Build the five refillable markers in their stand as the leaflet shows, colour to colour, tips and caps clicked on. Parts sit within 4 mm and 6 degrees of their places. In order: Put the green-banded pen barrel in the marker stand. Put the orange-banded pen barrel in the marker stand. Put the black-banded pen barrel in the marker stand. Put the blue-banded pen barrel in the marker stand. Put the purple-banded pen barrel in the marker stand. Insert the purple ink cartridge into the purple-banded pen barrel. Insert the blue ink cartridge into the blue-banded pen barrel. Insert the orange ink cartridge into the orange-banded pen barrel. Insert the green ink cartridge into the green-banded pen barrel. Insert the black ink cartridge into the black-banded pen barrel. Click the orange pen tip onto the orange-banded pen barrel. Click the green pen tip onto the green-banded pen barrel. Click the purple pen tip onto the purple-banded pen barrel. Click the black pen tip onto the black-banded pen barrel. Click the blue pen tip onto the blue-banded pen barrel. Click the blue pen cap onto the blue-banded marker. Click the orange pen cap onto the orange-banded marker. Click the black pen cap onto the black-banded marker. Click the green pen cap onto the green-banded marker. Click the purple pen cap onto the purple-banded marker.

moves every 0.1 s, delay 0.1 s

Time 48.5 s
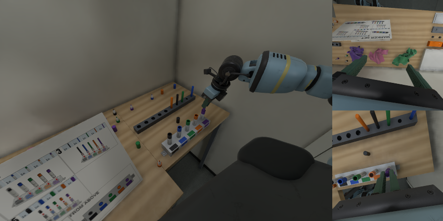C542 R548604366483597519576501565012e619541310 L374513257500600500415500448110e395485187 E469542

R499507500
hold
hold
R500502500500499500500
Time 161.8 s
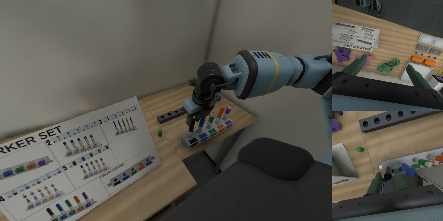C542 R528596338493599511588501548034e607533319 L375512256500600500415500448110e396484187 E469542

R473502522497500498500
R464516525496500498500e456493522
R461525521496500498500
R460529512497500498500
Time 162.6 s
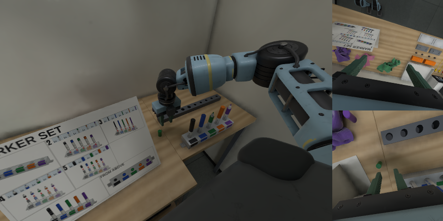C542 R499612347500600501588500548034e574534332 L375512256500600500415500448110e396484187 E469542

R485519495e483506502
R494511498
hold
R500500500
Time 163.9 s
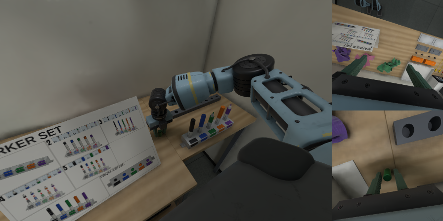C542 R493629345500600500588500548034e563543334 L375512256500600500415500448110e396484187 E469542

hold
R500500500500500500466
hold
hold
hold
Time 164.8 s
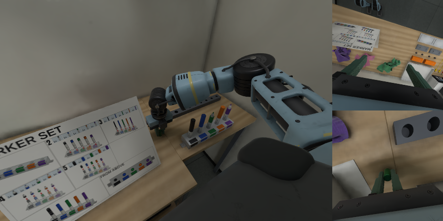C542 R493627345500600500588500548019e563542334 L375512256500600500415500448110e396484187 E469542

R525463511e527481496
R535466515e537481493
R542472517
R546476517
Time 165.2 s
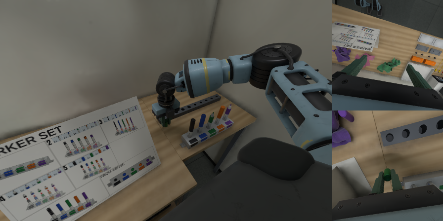C542 R503613349499600500588500548019e574535332 L375512256500600500415500448110e396484187 E469542

R548478515
R549478509
R550479504
R550479498
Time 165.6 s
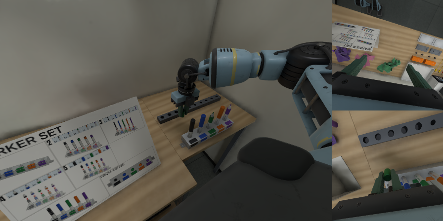C542 R523603355499600500588501548019e593533326 L374513256500600500415500448110e396484187 E469542

R549479494
R548480491
R545484491
R533493493
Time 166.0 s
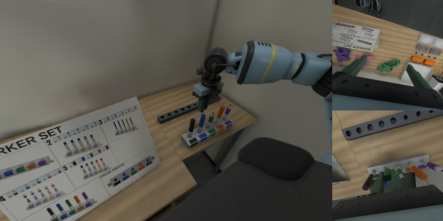C542 R544594353499600500588501548019e612535316 L374512256500600500415500448110e396484187 E469542

R520500495
R509503498
hold
hold
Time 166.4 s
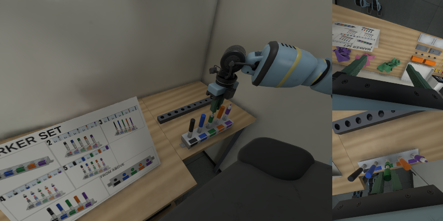C542 R554593351500600500588501548019e619539310 L374512256500600500415500448110e396484187 E469542

R500500500
R500501500
R500505500
R499510500
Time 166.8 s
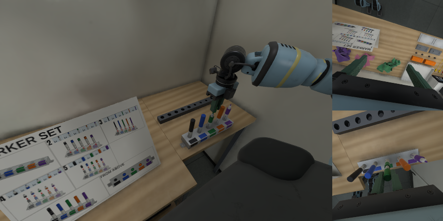C542 R554593351500600500588501548019e619539310 L374512256500600500415500448110e396484187 E469542

R500515500
R500518500
R500519500
R499517500
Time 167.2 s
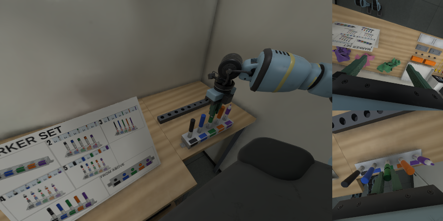C542 R554600351500600499588500548019e619540310 L374512256500600500415500448110e396484187 E469542

R500510500
R501508500
R501499500
R501490500e501495498 Le500501500
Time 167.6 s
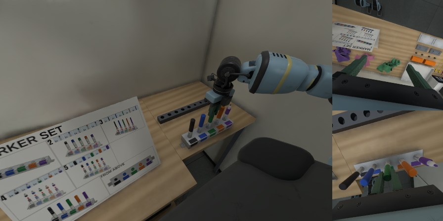C542 R554601351500600500588500548019e619540310 L374513256500600500415500448110e396484187 E469542

R501488500
hold
hold
hold
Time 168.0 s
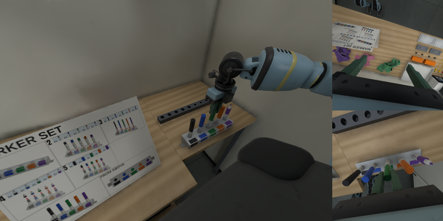C542 R554597351500600500588500548019e619539310 L375512256500600500415500448110e396484187 E469542

R500506500
R499511500
R500508500
hold
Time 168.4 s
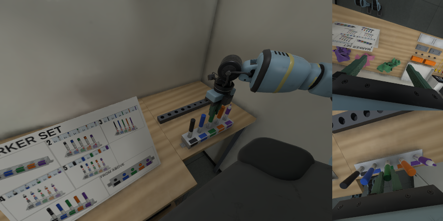C542 R554600351500600500588501548019e619539310 L375512256500600500415500448110e396484187 E469542

R500500500
hold
R500500500500500500515
hold
hold
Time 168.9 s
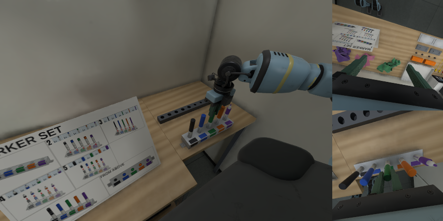C542 R554600351500600500588501548032e619539310 L375512256500600500415500448110e396484187 E469542

hold
R500498500
R499488500
R496477501
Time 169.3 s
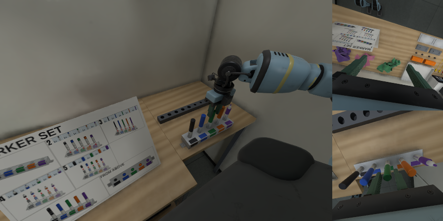C542 R554600351500600500588501548034e619539310 L374512256500600500415500448110e396484187 E469542

R482475505501497501500
R467481510501493501500
R454495513502486503500
R448508515503480504500e466487523
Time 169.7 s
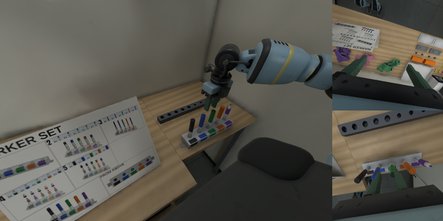C542 R544591354498600501584501554034e610534317 L374512256500600500415500448110e395484187 E469542

R447515515503479505500e462490523
R447516516503481505500
R447517516503482504500
R446517515503482504500
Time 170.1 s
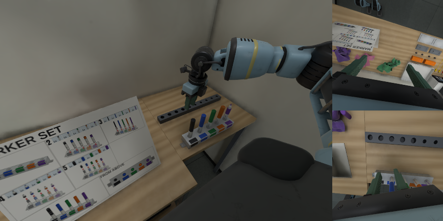C542 R522596360491600503565503576034e593531326 L375512256500600500415500448110e396484187 E469542

R446517515503483504500
R446517515503483505500
R447517515503482505500
R447517515503482504500
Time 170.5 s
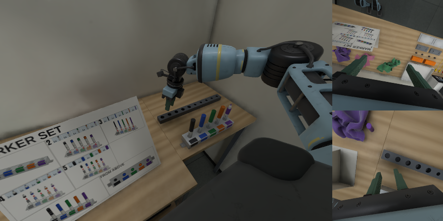C542 R499603367484599503543504590034e573535332 L375512256500600500415500448110e396484187 E469542

R447518516503482504500
R447518515503482505500
R449518515503482505500
R454517513503482504500
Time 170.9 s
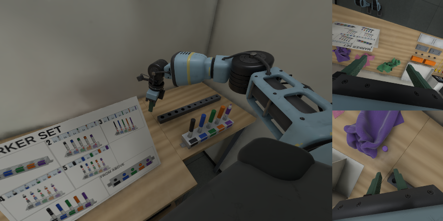C542 R476611373477597502517502599034e551544333 L375512256500600500415500448110e396484187 E469542

R466517510503488503500
R480516506
R492510504
hold
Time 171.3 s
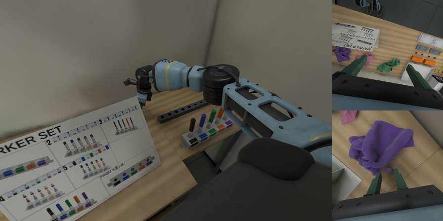C542 R464617376474597501503500600034e539549331 L375512256500600500415500448110e396484187 E469542

R500500501
hold
R500503500
R500513500
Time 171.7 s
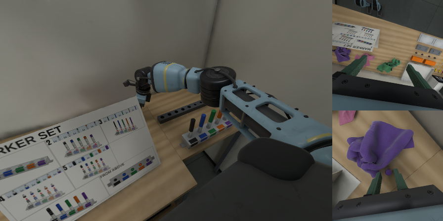C542 R463618377474596501503500600034e538550330 L375512256500600500415500448110e396484187 E469542

R500523500499500499500
R500526500
R499522500
R500513501
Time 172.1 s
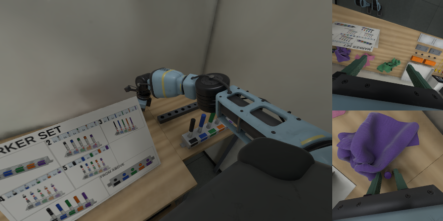C542 R463627376475597500503501600034e536554329 L375512256500600500415500448110e396484187 E469542

hold
hold
hold
R500500500500500500466
hold
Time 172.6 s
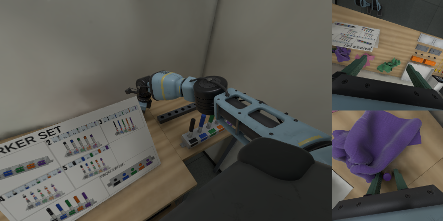C542 R463629377475597500503500600034e534556329 L375512256500600500415500448110e396484187 E469542

hold
hold
R500498500
R502488500
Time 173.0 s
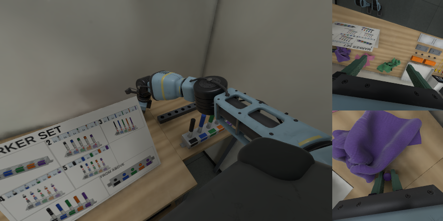C542 R463629377475597500503500600019e534556329 L375512256500600500415500448110e396484187 E469542

R507477499500499500500e514482506
R520472498500496500500
R535474496500491500500
R546478494500484500500
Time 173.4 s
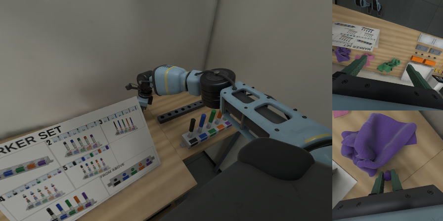C542 R469620376475597500499500600019e547548333 L375512256500600500415500448110e396484187 E469542

R551481494500478500500
R553483494500478500500
R554484493499479500500
R555485493499480499500
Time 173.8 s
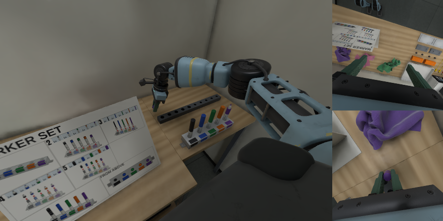C542 R490612373475597493470499595019e569544333 L375512256500600500415500448110e396484187 E469542

R556485493499481499500
R556485494500481499500e541492491
R555485494500480500500e540491488
R555484493500480500500
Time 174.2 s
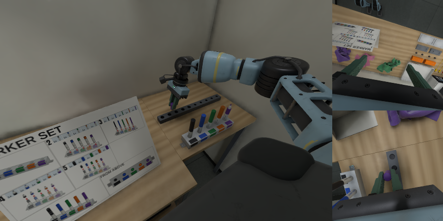C542 R514605371479597487445499583019e587541329 L375512256500600500415500448110e396484187 E469542

R556485493499481499500
R556485494499481499500
R555484494500481499500
R555484494500480499500
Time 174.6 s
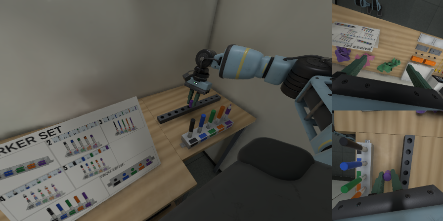C542 R537598368483597481424499564019e602540323 L374512256500600500415500448110e396484187 E469542

R555485494500480499500
R556485495500480499500
R555486495500479499500
R552489495499480499500
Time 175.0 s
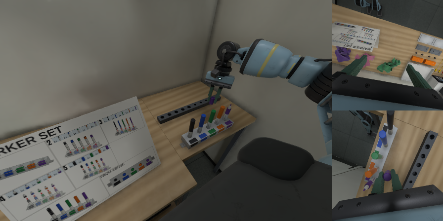C542 R561592365490597477408499539019e613541315 L374512256500600500415500448110e396484187 E469542

R546494495500483499500
R533503497500490499500
R519511498
R508510500
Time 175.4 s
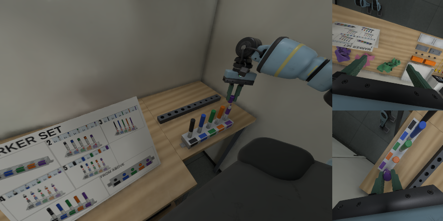C542 R578591364495597476402500520019e619542310 L374512256500600500415500448110e395484187 E469542

R502504500500500500500
R500500500
hold
R500501500
R500505502499500500500
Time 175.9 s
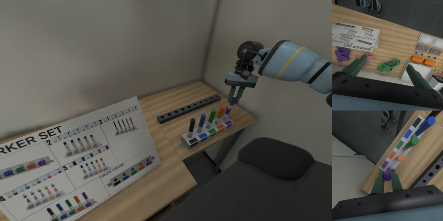C542 R579593364495597476402500520019e619542310 L374512256500600500415500448110e396484187 E469542

R500509503498500500500
R500515503498500500500
R500519501
R500519499
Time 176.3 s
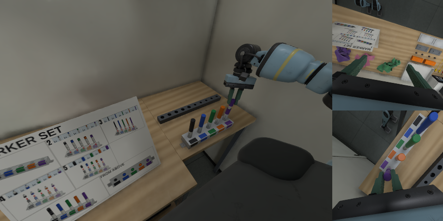C542 R579598364495596473402500520019e618543311 L374512256500600500415500448110e396484187 E469542

R500515499
R500511499
R501508500
R501499501
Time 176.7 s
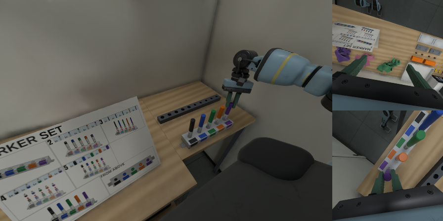C542 R579601365495596474402500520019e618544312 L374512256500600500415500448110e396484187 E469542

R501490501
R500489500e501495500
R500493499e500495500
hold
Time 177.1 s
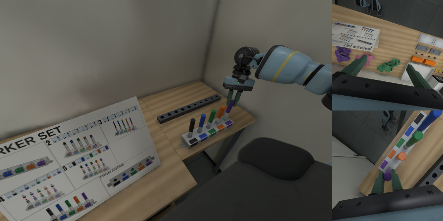C542 R579598364495596473402500520019e618543311 L375512256500600500415500448110e396484187 E469542

hold
hold
hold
hold
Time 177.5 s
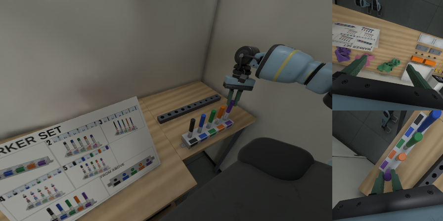C542 R579597364495596473402500520019e618542311 L375512256500600500415500448110e396484187 E469542

R500506500
R500511500
R500509500
hold
